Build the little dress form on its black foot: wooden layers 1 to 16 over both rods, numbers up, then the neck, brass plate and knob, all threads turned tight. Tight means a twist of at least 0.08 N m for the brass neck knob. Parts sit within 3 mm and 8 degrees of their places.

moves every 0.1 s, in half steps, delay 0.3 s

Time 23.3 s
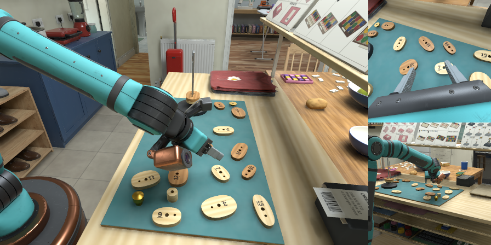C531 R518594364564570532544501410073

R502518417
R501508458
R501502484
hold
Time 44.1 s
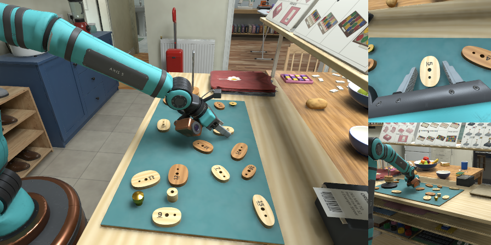C531 R537609419571568515521500402064

hold
hold
hold
R496474505500498500500
R491446513500494500500
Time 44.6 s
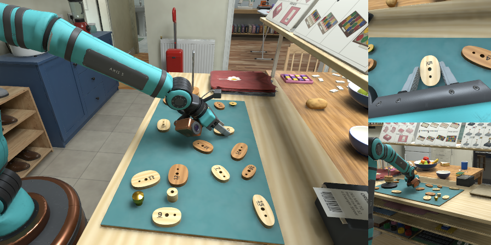C531 R537609419571568515521500402049

R482412531500480500500
R475392550500466500500
R470378566501450498500
R469372575501440498500
R472370577503434500500
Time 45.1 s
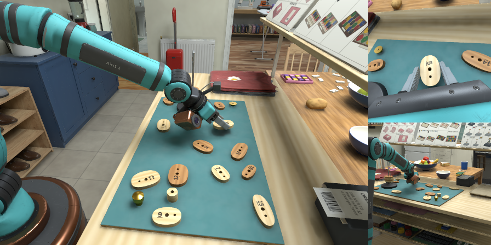C531 R535598423570569520528500404049

R472368575501432501500
R470368573503430500500
R465370572502428499500
R455378573502424499500
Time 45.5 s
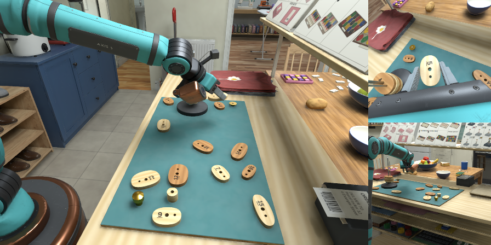C531 R529575437557569545562500422049

R443392574502424499500
R432418573502428501500
R428448569502438502500
R440482558500456502500
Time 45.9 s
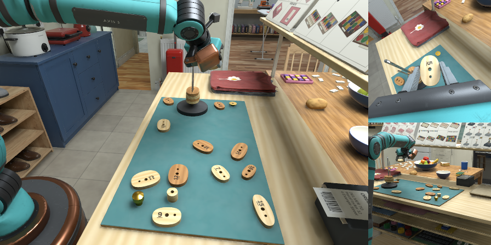C531 R522551451530569566591499459049

R456502546500476500500
R475510526500490500500
hold
hold
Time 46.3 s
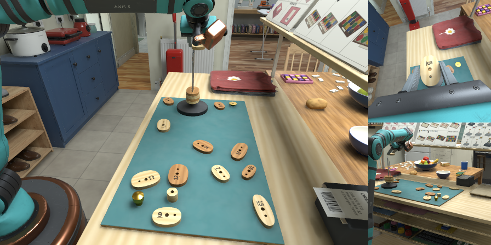C531 R510543464504569573600500495049

hold
hold
R498500502
R497504504
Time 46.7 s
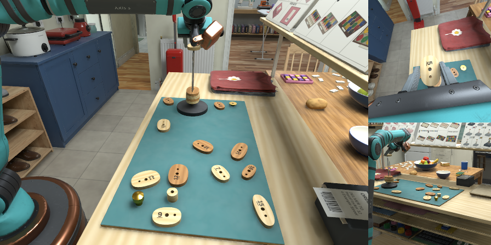C531 R508544466503569573600500496049

R497510504
R498512502
hold
hold
hold
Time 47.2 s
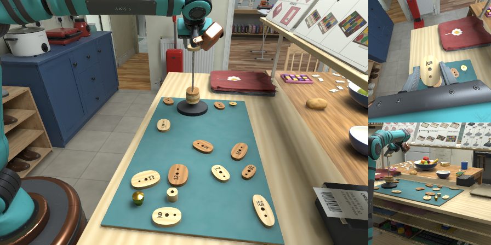C531 R508546466503569573600500496049

R498516498
R498538498
R498572500
R498596500
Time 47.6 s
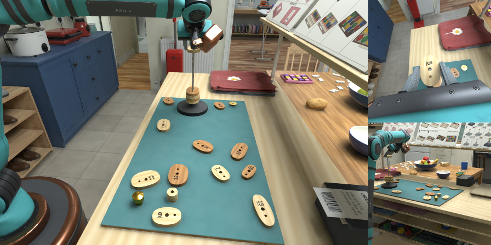C531 R508549466503569573600500496049

R498614500
R498618498500500500500
R498612498
R498598498
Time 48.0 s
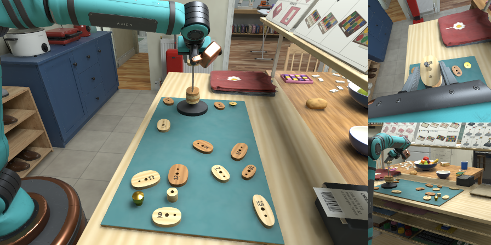C531 R508567467503568573600500496049

R498570498
R498544500
R498520500
R498508500500500500511
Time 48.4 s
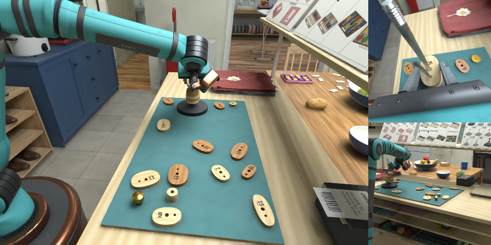C531 R508584467503568573600500496049

hold
hold
hold
hold
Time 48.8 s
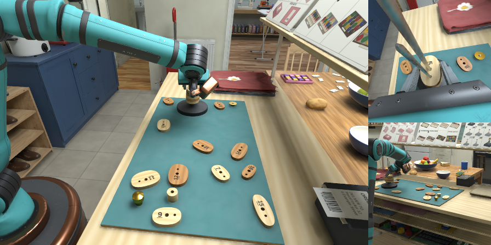C531 R508587467503568573600500496060

hold
R497488493500488500500
R498480491498474500500
R498476491494454499500
R497480495490438497500
R497484497488426498500
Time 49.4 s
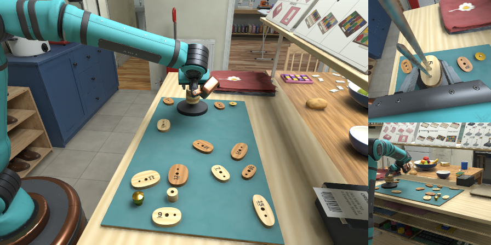C531 R508586466498569573600500503060

R497490496487422495500
R497492498486420493500
R496492496487422491500
R496492495488422489500
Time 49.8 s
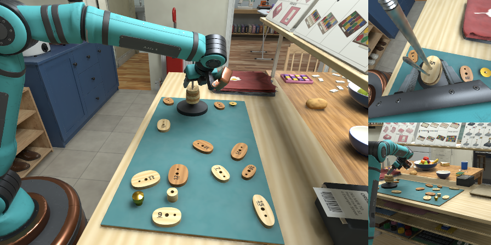C531 R508583465466575557585499552060

R498492497489422486500
R501494497489422485500
R501494498491422484500
R502494498494422485500
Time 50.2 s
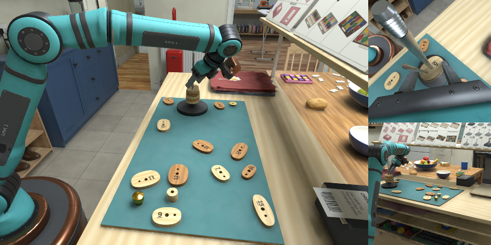C531 R508582465452582532554499584060

R500492498498422484500
R500494500500422486500
R502494501500422485524
R501496503502422487500
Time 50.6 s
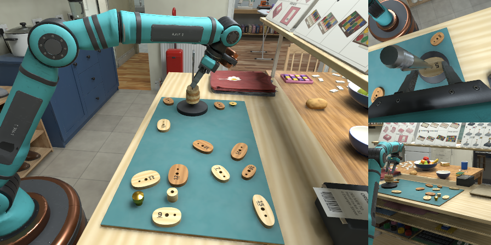C531 R509581465453588500498499600060

R499494504504422491500
R496494504504422493500
R497494502503422495500
R494494506502422496500
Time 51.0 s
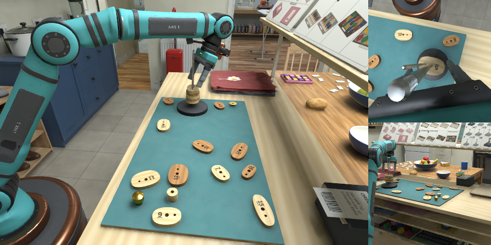C531 R509581465464591482454500589084

R495494504501422497500
R491496506500420500500
R491496505498420500500
R490496506496422500500
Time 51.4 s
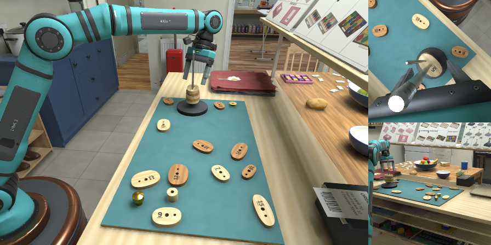C531 R509581467480593468416500554084

R489496506494422501500
R486496506492422500500
R484496507490422498500
R484496507489422496500
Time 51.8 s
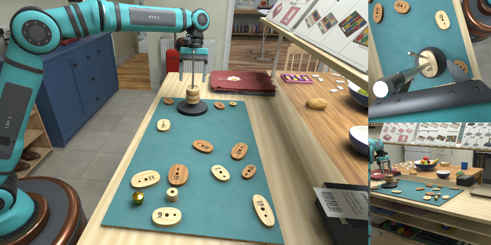C531 R507581468498592460400500504084

R484498508486422495500
R483500509486424492500
R482500510488424489500
R480500509489424488500
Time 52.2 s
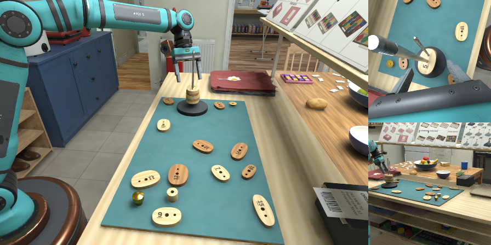C531 R504581470522588458411500454084

R479500511491422487500
R477502513492422486500
R475504515496422485500
R470508517498422484500
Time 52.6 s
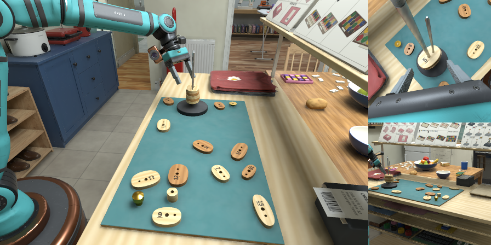C531 R501581472547582469446499416084

R464512517500424486500
R456522520501426488500
R451530520502428490500
R445544519502442494500
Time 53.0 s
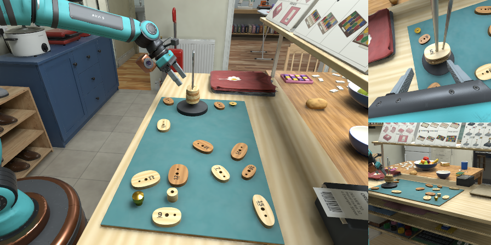C531 R496583475565576496495499400084

R441554516504460497500
R449558516503480499500
R459552511
R476534505
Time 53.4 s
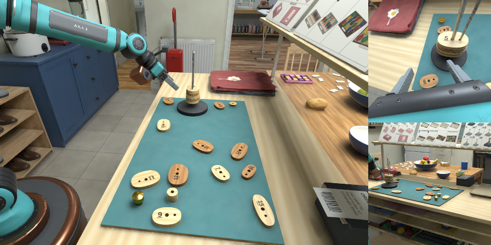C531 R486592479564573522533499406084

hold
hold
hold
R504518501500498500500
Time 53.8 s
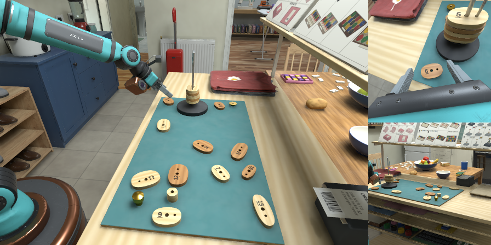C531 R481599481564573525536500407084

R508538503
R508546503
R504536501
R501522498
R500516497
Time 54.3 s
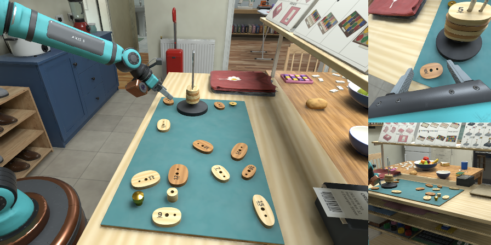C531 R482604482563573525537500407084

hold
hold
hold
R498498499500500500473
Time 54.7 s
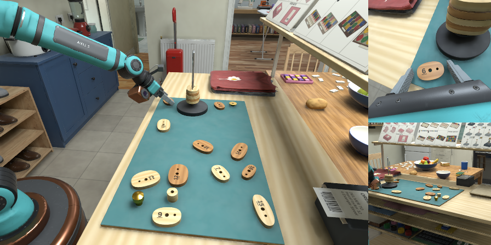C531 R483609482564573525537500407084

hold
hold
hold
hold
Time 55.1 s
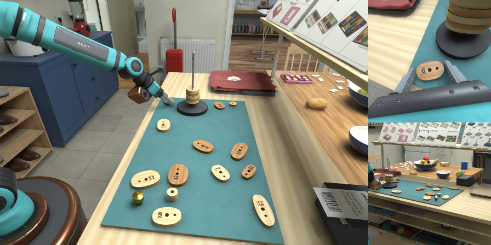C531 R483609482563573525537500407067

hold
R498472499
R500440497500502500500
R503400492500506500500
R508372489500512500500
R512356484500518500500
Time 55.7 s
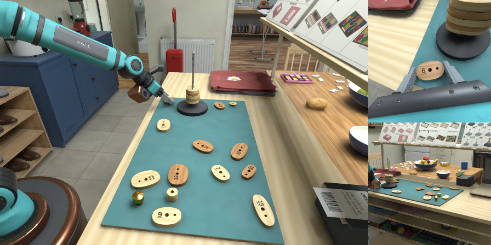C531 R483603482564573525536500407067

R514354480500524500500
R519354474501530498500
R525354470501532498500
R538360466500534500500
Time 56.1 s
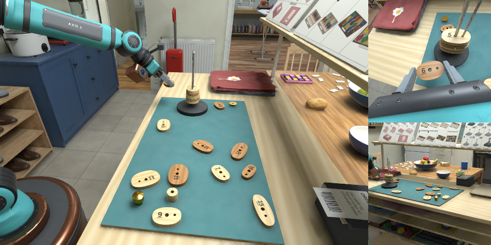C531 R485576479566574517524500403067

R554370459500534500500
R579394454501534498500
R592420451499532497500
R586460460499522498500
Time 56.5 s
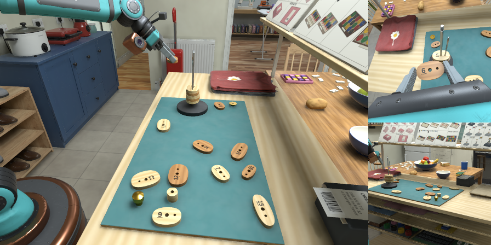C531 R492553473567574504505500400067

R564490469498512498500
R534502482
R512500492500502498500
hold
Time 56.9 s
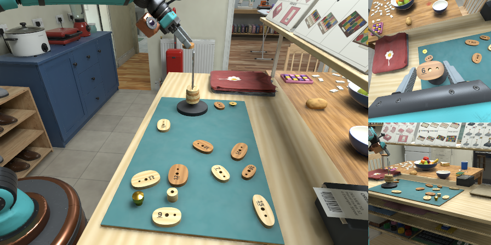C531 R508544466567574493490500401067

R498498498
hold
hold
R500500500
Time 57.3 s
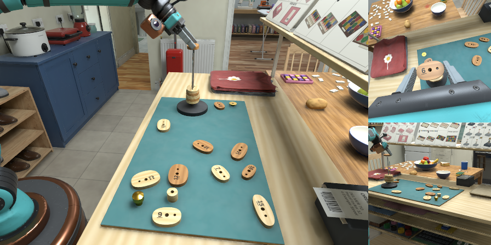C531 R509544465568573493489500401067

R502504500
R502510500
R500512498
hold
R496502497
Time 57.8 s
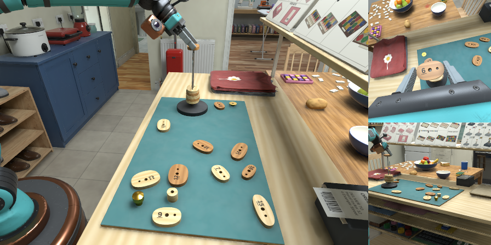C531 R510545465568573493489500401067

R498500498
hold
hold
R498512498
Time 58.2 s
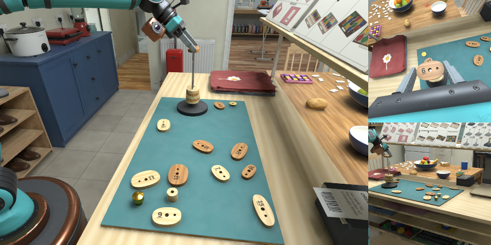C531 R510547465568573493489500401067

R498534498
R498566498
R498590498
R498608498
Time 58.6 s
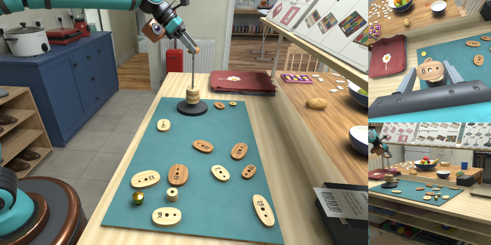C531 R510551465568573493489500401067

R498612498
R496604497
R496590497
R496564497
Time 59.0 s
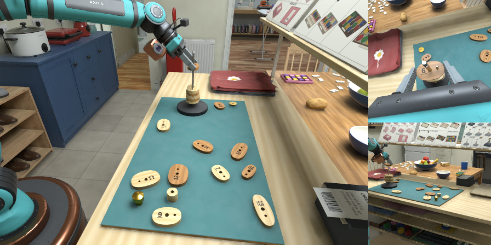C531 R510569465568573493489500401067

R496540497
R498516500
R498506498500500500511
R498500498
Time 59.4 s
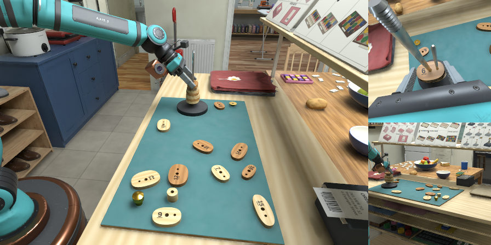C531 R510584465568573493489500401067

hold
hold
hold
hold
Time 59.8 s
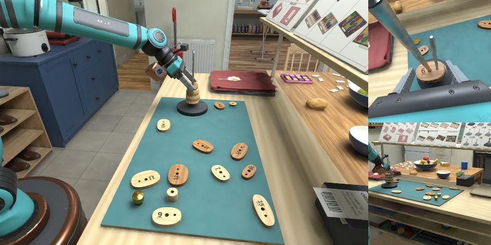C531 R510585465568573493489500401078

R479486493500506500500
R458476483500514502500
R437472461501532504500
R430478440503550506500
R434490426505566510500
R442498421506574514500
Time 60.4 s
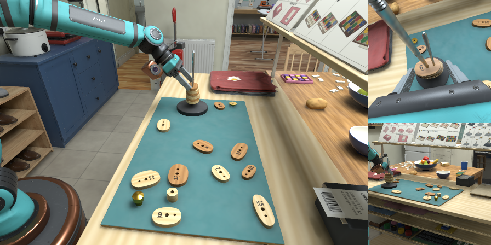C531 R503582462566574486480500402078

R452506419508578515500
R458508420510578514500
R464510420514578514500
R469512417515578512500
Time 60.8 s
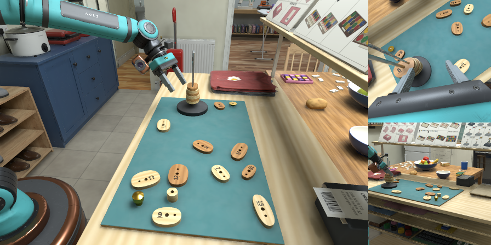C531 R492581448549579463439501421078

R475512416517578511500
R479514416515578508500
R487514415514578505500
R494512415513578502479
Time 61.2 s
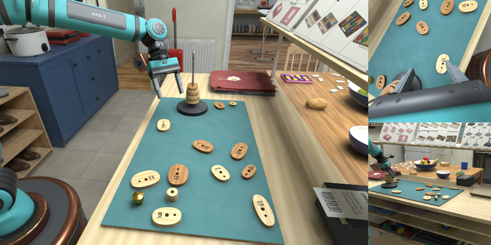C531 R486584431517587454406501467078

R501512415512578500500
R507512416512578499500
R511512416507578498500
R516512415504578499500
